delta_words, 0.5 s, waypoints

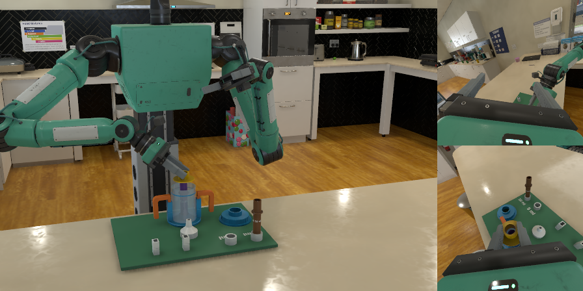R -105 469 1338, 79 60 -9, -12 0 -99, 30. L 5 218 1399, -60 7 -79, -70 43 57, 110. Base. Camera 1515, 0 28 96, 100 0 0

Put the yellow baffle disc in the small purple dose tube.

R left 2 down 27 near 1 tipaway 0 close 10 L right 0 tipaway 0 B500500500
